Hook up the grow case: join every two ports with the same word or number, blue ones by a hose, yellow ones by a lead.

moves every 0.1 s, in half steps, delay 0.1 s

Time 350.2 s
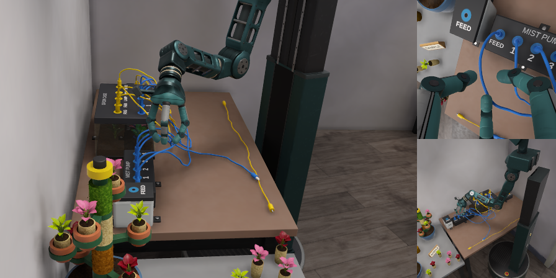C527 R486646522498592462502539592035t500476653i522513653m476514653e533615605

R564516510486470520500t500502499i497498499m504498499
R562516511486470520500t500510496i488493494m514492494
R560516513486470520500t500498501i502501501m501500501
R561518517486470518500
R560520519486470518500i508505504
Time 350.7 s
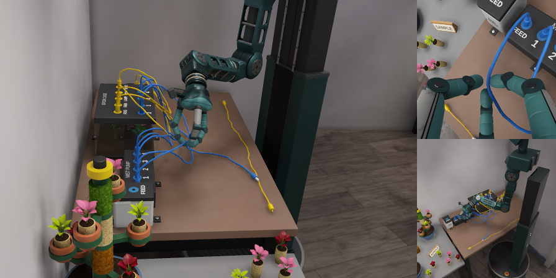C527 R502649524493586449471547583012t500485650i513507649m488507649e545618617

R556522520486468520500i504502502
R554522521486468520500i501501500
R550522524486470520500i499500499
R549522526486470520500
R545522527486468520500
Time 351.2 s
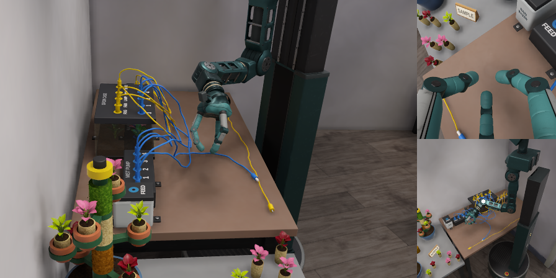C527 R517654530495577437442549565028t500478653i520512653m481511653e554618626

R543524527488468519500
R541524528488468519500
R539524528488468519500
R537524529488468519500
R535522529488470519500
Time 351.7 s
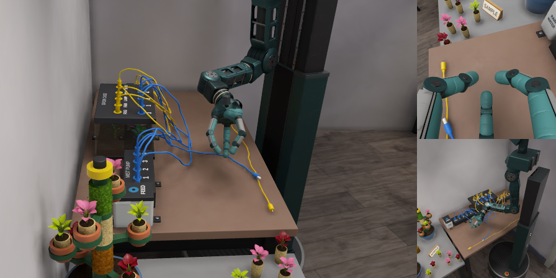C527 R528660537501568427418543539028t500478653i520511652m481511653e560617631

R534522531490470521500
R532522532490468521500
R529522530490468521500
R525522529490470519500
R523522530490470521500
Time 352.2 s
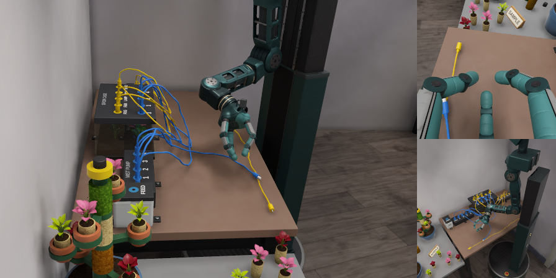C527 R537666545510561422405529510028t500478653i520511652m481511653e563617632

R523522530488468521500
R523520528488468521500
R518518527490470521500
R516518527491470523500
R516518527491470523500
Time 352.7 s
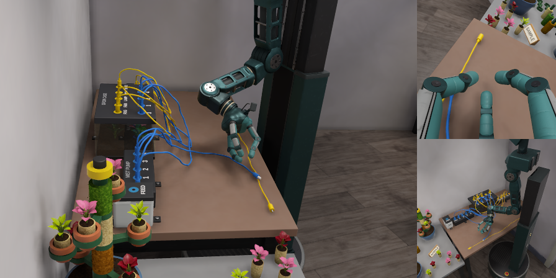C527 R543671552521556420402511481028t500478653i520511652m481511653e564617632

R513518524491470523500
R513516524491470523500
R511514522489470523500
R511514520489470523500
R508514519489472523500
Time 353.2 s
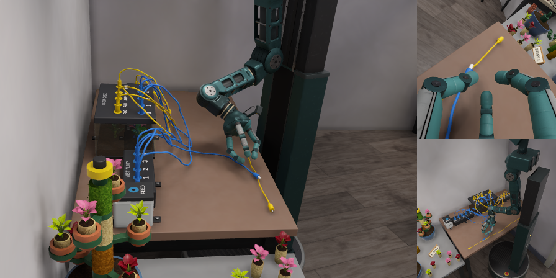C527 R547675559532553422411488456028t500478653i520511652m481511653e564617631

R508514517491472523500
R508514517489472523500
R508514517489472523500
R505514515490474521500
R504514509491480516500
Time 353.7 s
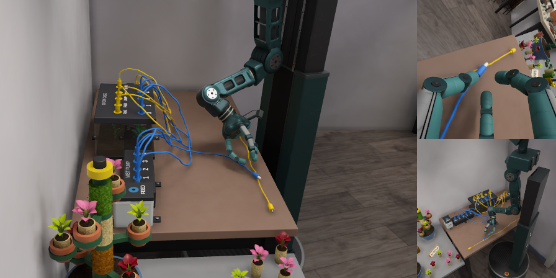C527 R550679564540553425430466438028t500478653i520511652m481511653e564617631

R501508504496488509500
hold
R500500500
hold
R502502498
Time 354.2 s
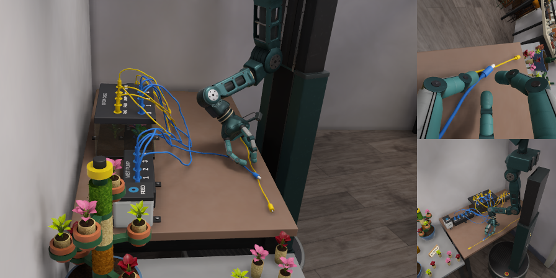C527 R550681565544553427439458433028t500478653i520511652m481511653e563617631

R505506485498498498500
R509510469493494497500
R512512462493492497500
R514514462493494497500
R513518468
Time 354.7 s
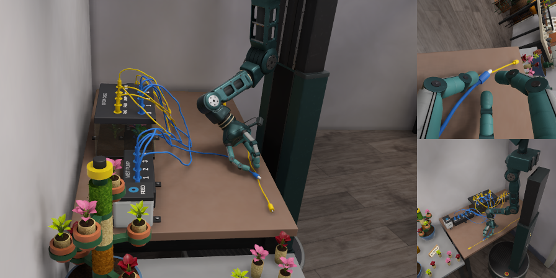C527 R553683559547550427441456432028t500478653i520511652m481511653e559618630

R511522475
R507520486
R502514491
hold
hold
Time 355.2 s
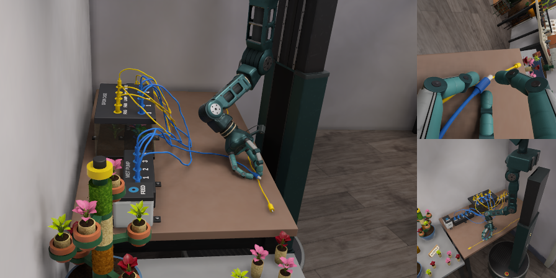C527 R555687554548548427441456432026t500479652i520511652m482510652e555618627

R500506500t500504500i496498500m504498500
hold
Rt500504500i496498500
R502504500t500500501i499499500
Rt500504498i494496497m506497497
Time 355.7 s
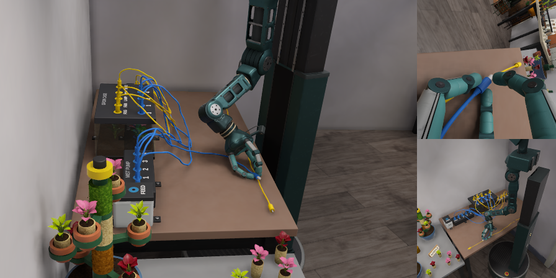C527 R554687554548548427441456432018t500483652i516509652m486508652e555618627

Rt500508496i489494494m511494494
Rt500511495i487492493m514492493
hold
Ri496497498
hold
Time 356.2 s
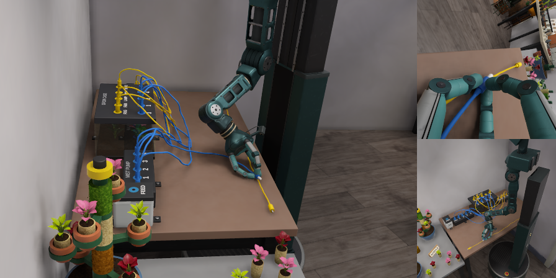C527 R555687554548548427441456432007t500485652i506504647m488507651e554618627

R500498502i496498498
R500492502
R501478504t500509496i498499499m510494494
R497464507500498500500t500507497i500500501m508495496
R497464507
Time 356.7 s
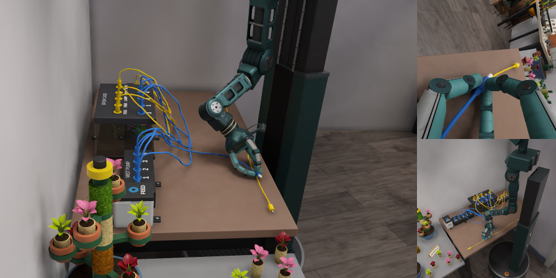C527 R555684555548549427441456432007t500484652i506503647m488507652e555618628

hold
hold
hold
hold
hold
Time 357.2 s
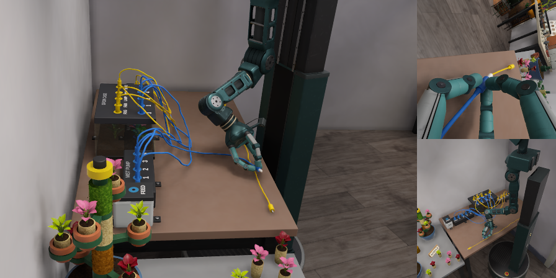C527 R554681555549549427442456432008t500484652i506504648m488507652e557618629

R490484492
R480466482500502502500
R462448466500504508500
R451440454501504512500
R440436442500506518500
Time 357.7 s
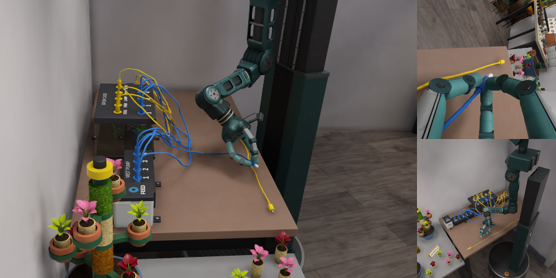C527 R549673550545550427442454433008t500484652i506504648m488507652e556618628

R433436437499508523500
R428440434498508527500
R427444430498510527500
R427450428498510527500
R425456429499510525500
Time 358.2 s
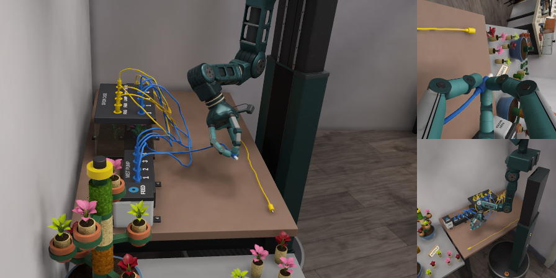C527 R531658533528558423449442437008t500484652i506504648m488507652e548618619

R422460427499510525500
R422464425497510523500i499499499
R422468425497510523500
R420474426497512523500
R419480424495512526500
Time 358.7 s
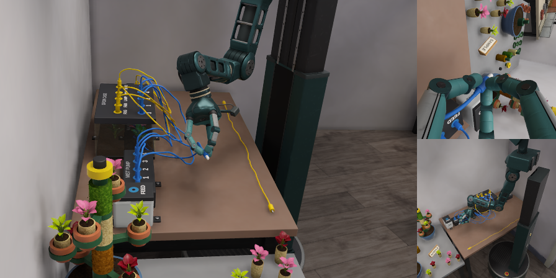C527 R510648514509561421457430442008t500484652i506504648m488507652e536616603

R421488421494512526500t500509496i497498498m510494494
R423502421492514526500t500510495i495498497m512494493
R426516424489516525500i495497497m512493493
R441540439484516522500
R460558458480516519500
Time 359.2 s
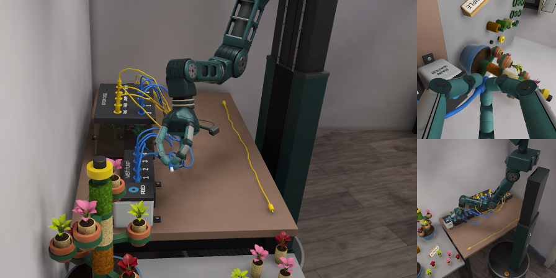C527 R489648493486554417468418453007t500484652i505503647m488507652e528609589

R480566484478512511500
R494558499479506505500
R497546507484504502500
R495532505492502500500
R495516503t500509496i498499499m510494494
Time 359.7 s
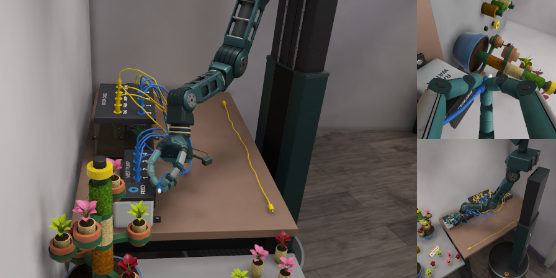C527 R485661489476539411471410469007t500484652i505503647m488507652e529610589

Rt500507497i501500500m508496496
R500500502500500500500
hold
Ri499500500
R500500500t500506498i501501501m506497497
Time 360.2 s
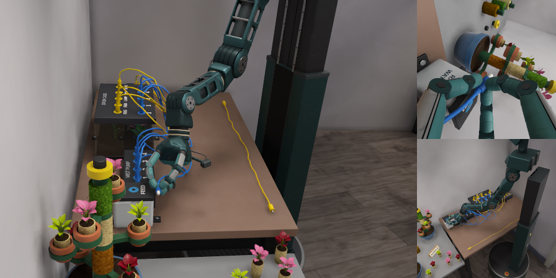C527 R484663490476537410471409470008t500484652i506503647m488507652e528609589

R496504499498498500500t500505498i503502502m504497498
R491508498496496499500t500504498m503498498
R491510498496496499500t500503499i504502503m502499499
R492508500494494499500i503502502
R492508502494492499500m503498499
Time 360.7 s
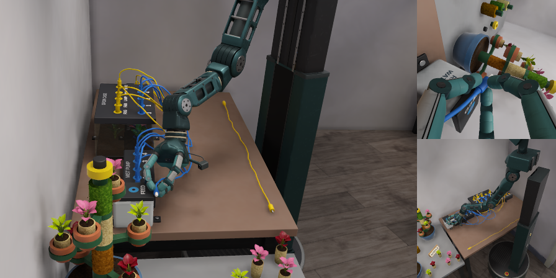C527 R483664489479535409471409472011t500483653i510506650m487507652e527609588

R492506502494492499500
R492508502494494499500
R492508502494494499500
hold
hold
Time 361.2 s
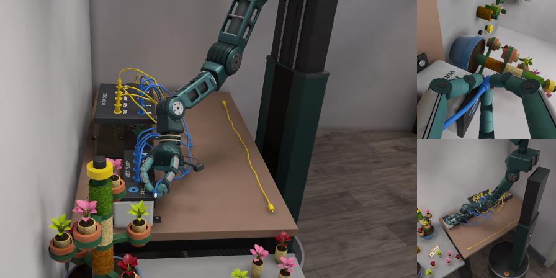C527 R482666489485530406472407475012t500485652i512507651m488507652e523607587

hold
R504494499t500505498i496498498m505497498
R510486500t500511495i489493494m513493493
R511472504500502498500t500518490i480489487m521488486
R505460505501506494500t500520488i478487484m524486482
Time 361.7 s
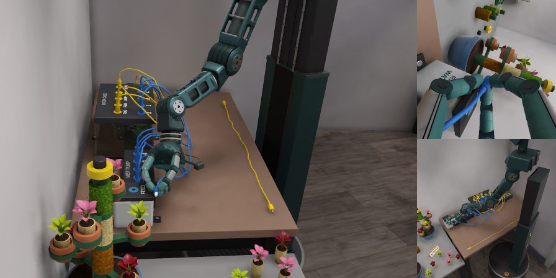C527 R483664489484530406472407475009t500486652i511506651m489506651e524608588

R497446505503514485500t500520489m524486483
R489442505505522478500
R482446502505528474500m523487483
R482454502505528474500
R482462502502528473500
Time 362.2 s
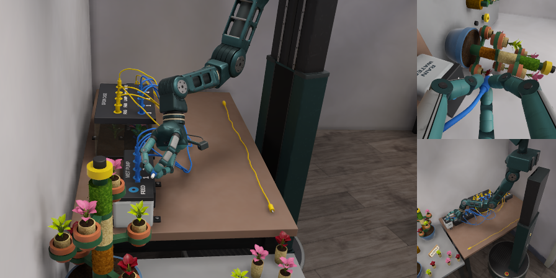C527 R480651491474536411453414479008t500487652i510506650m490506651e527610591

R484468502502528473500
R484472502500528471500
R485474499500528471500
R486478501500528471500
R487480499498528474500
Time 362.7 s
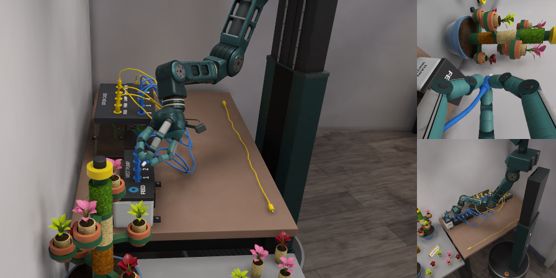C527 R476643491463546419430429493008t500487652i510506650m490506651e525608589

R490484500498528474500
R490484500496528472500
R490486500496528472500
R490488500496528474500
R492488500496528474500
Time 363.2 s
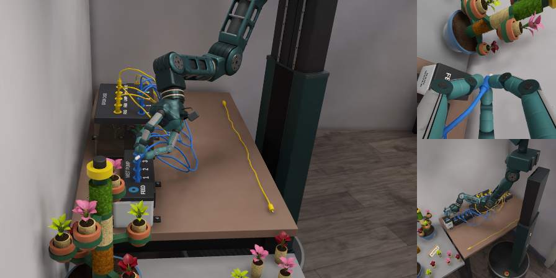C527 R473640492456555429415449514008t500487652i510506650m490506651e523607587

R491490498494528473500
R491492498494528475500
R494494499494530475500
R494494499494530475500
R494496499494530475500
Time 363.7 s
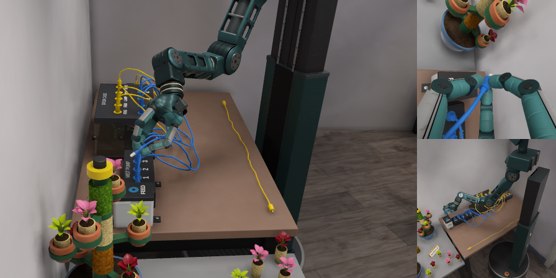C527 R471638492452563439412471539008t500487652i510506650m490506651e523606586

R494496499494530475500
R496496499492530475500
R496496499492530475500
R496498499495528477500
R496498499495528477500
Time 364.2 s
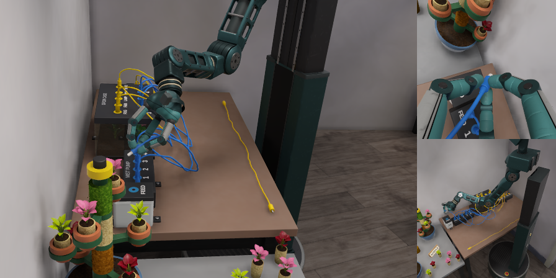C527 R469637492452571448422493562008t500487652i510506650m490506651e522605585

R494500499495530477500
R494500499494532475500
R496500499494532475500
R498500498494530475500
R498500498495530477500
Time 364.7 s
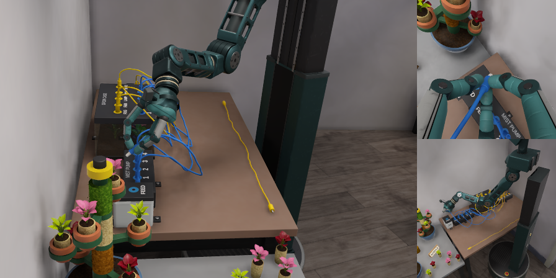C527 R468637491456579457443512581008t500487652i510506650m490506651e522604583

R496500499497530476500
R498502498496530474500
R498502498496528474500
R498502498498528474500
R496502499498528474500
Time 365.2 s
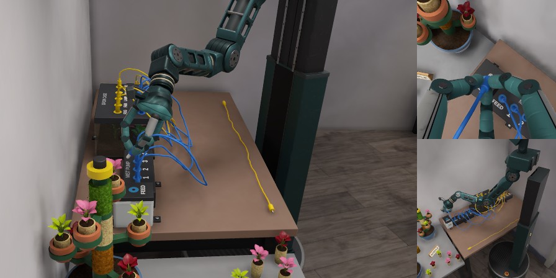C527 R468638491465587465470524592008t500487652i510506650m490506651e521603581

R496504501498528474500
R498504500500528471500
R498502498500528471500
R496502499500526471500
R496504499499526469500
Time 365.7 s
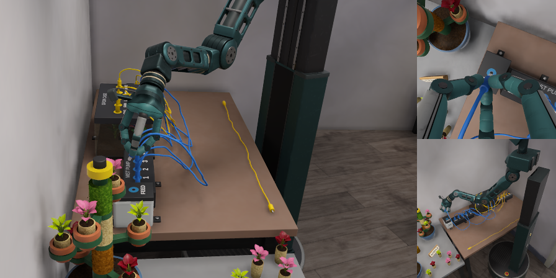C527 R467639491480594472501529596008t500487652i510506650m490506651e518599577

R496504501499524469500
R496504501499524469500
R498506500499522467500
R498506498499522467500
R498508500500518471500
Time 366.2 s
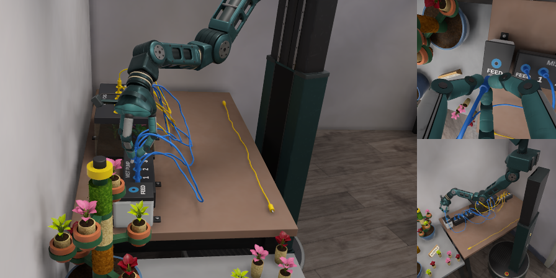C527 R467641491502596474529525593008t500487652i510506650m490506651e513594574

R498508500499514476500
R498506500499508486500
hold
hold
R502500500500500500500
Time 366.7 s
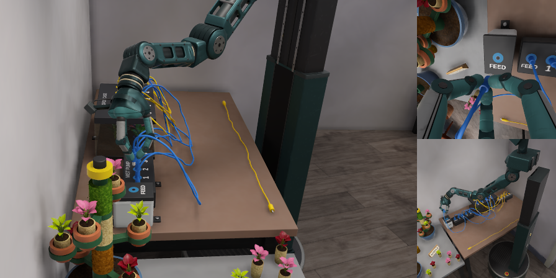C527 R467642491513595473540520589008t500487652i510506650m490506651e509591573

hold
R500502500
R498510500e500510500
R500526502e500528500
R500542502e500540500
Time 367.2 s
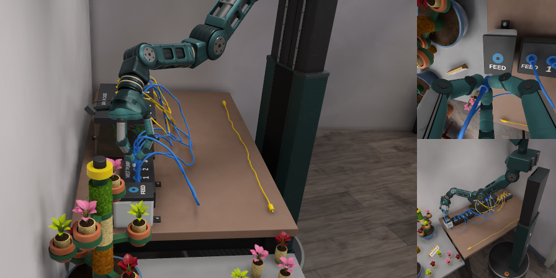C527 R467644491513595473540520589008t500487652i510506650m490506651e509591573

R500552500e500542500
R500548498e498540498
R500544500e500540498
R500532500e500540500
R500518502e500534500
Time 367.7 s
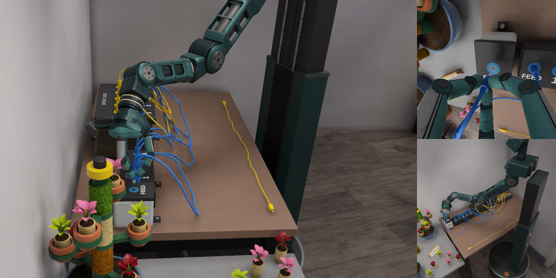C527 R467656491514595473540520589008t500487652i510506650m490506651e509602573

hold
hold
hold
hold
R498508500494502499500
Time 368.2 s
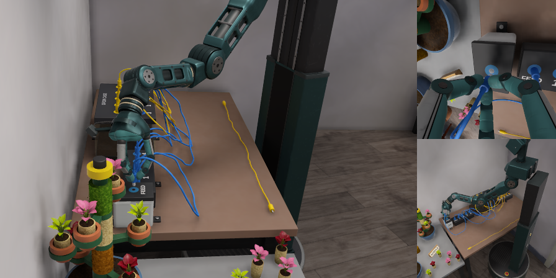C527 R467657491513595473540520589008t500487652i510506650m490506651e509606573

R496514501488504501500t500521488i476487483m526485481
R498514502490502502500t500522487i476486482m526485480
R504508499
R505506497
R505508497
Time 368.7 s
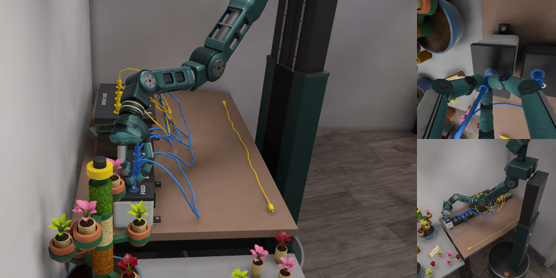C527 R467659491512594467541525588008t500487652i510506650m490506651e510609576

R502510498502500500500
R500516500504500501500
R502522500506500501500t500525484i472484478m529483476
R504526499507500503500t500528482i469483474m532482472
R503528497t500530479i467481469m535480467
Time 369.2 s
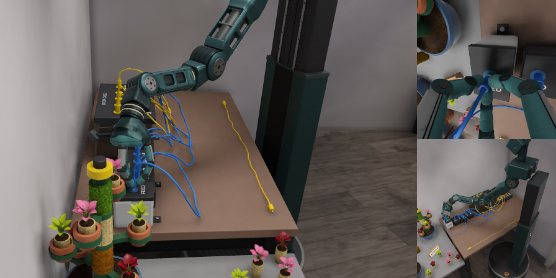C527 R467662491511594469541524588007t500487651i510506650m490506651e510608574

R506530499504500501500i467481470m535480468
R506534499
R506540499m534480469
R505536497
hold
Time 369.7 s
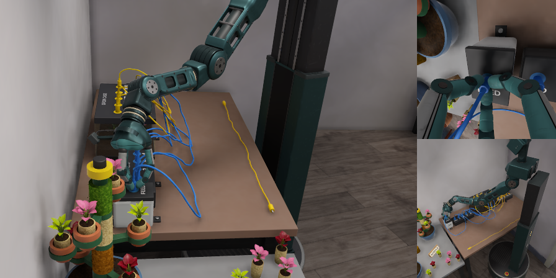C527 R467663491509595470541524588007t500487651i510506650m490506650e510607573

R504516499
R502500500
R502498500
R502498500
hold
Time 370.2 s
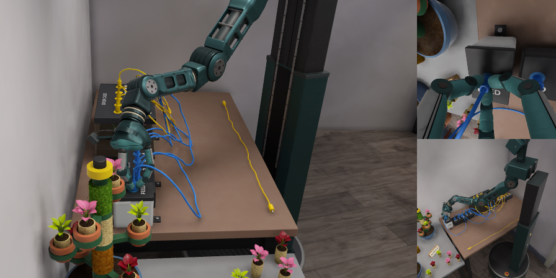C527 R467663491510595472541522589007t500487651i510506650m490506650e511608574

R502498500t500528482i469482473m532481472
Rt500521488i476486482m525485481
Rt500507496i491495495m509495495
Rt500499500i501500500m500500499
Rt500499500m499500500
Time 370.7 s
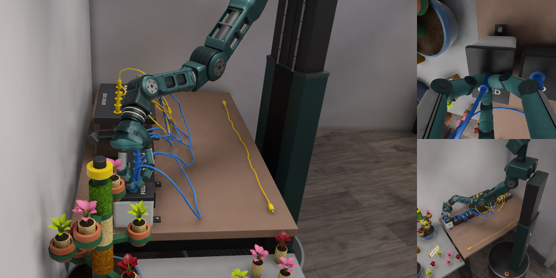C527 R467663491510595472541522589009t500486652i511506650m489506651e510608574

Rt500499500i501501500m499501500
Rt500499499i501501499
Rt500496500i504502500m495503500
Rt500494500i506504501m494504500
Rt500495501i506503502m494503501
hold
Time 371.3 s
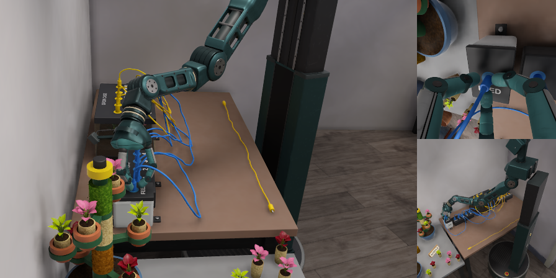C527 R467663491510595471541522589022t500479652i516510651m484509651e510608574

R498498500t500496500i504502501m496502501
R497486503t500491500i510506501m492505501
R494468508t500486501i515509501m487507501
R489446517t500486500i513508500m487508500
R481428527t500491500
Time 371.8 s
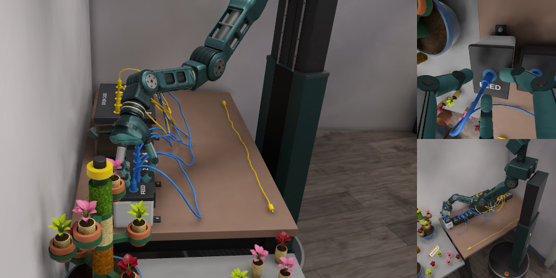C527 R467658492510595471541522589048t500467653i529517653m473516653e510608574

R473412537
R471408537
R479438525
R492476510
hold
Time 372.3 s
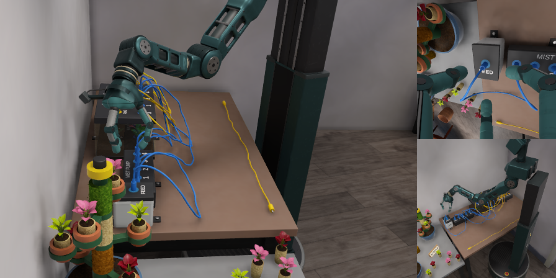C527 R461640499510595471541522588062t500461652i534520652m466520652e507607577

hold
hold
hold
B496500500
B486500500
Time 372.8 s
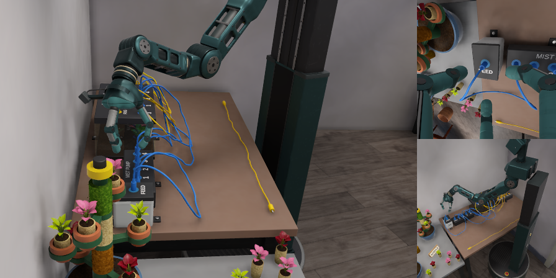C527 R461640499510595471541522589062t500461652i534520652m466520652e506607577

B472500500
R507496503500500500500 B458500499
B447500499
B440500499
B438500499
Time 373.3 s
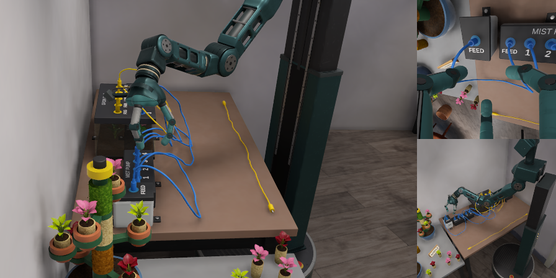C527 R478640508511595472541522589062t500461652i534520652m466520652e520607584

B440500499
B447500499
B457500500
B471500500
B486500500
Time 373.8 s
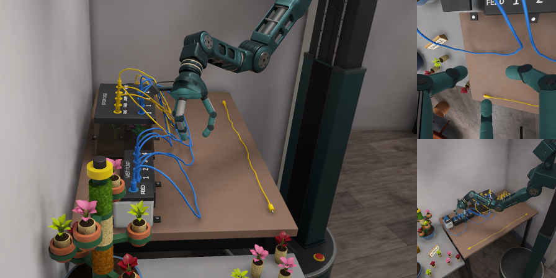C527 R502639521510595471541522588062t500461652i534520652m466520652e546607598

hold
hold
hold
hold
hold
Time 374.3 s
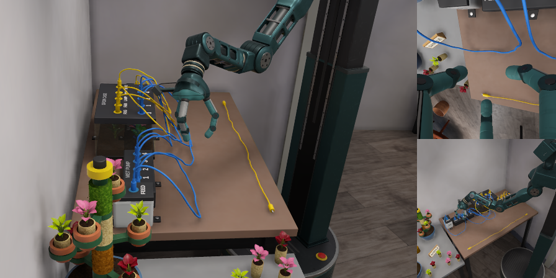C527 R503640522511595472541522589062t500461652i534520652m466520652e549607599

hold
hold
hold
R518508500497492507500t500504500i497498500m504498500
R543516501495482513500t500510500i492495500m509495500
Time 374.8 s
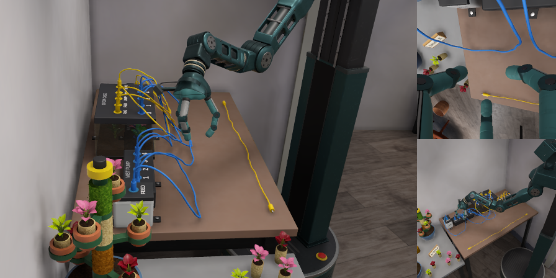C527 R503640522510595471541522589062t500461652i534520652m466520652e549607599

R556526502492474520500t500512500i490494500m510494500
R554530502493472522500t500512500i490494500m510494500
R552536503493470522500t500505500i491495500m504497500
R549538501491470523500t500505500i496498500m504497500
R549540501491470523500t500501500i499500500m501499500
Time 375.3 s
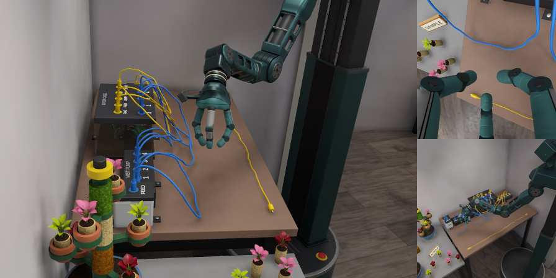C527 R517647522500594466514533593034t500475652i521512652m477513653e559617605

R550538503493470522500t500508497i492495496m510494496
R550536505493470522500t500501500i498499500m502499500
R548534504491470523500t500506498i493496497m507496497
R544534503491470523500t500497502i502501502m497502502
R542532503492470520500
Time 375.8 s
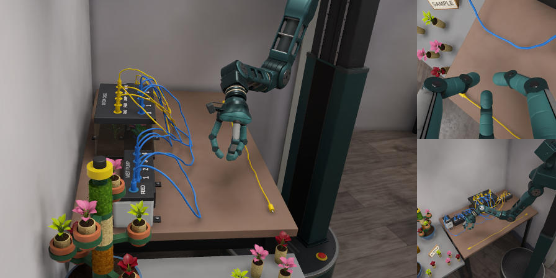C527 R529657523491590458481540590020t500481651i516509650m484509651e569625614

R540530503492470520500
R538528504493470522500t500499500i502501501
R538528504493470522500
R536526504493470522500
R534526505493470522500
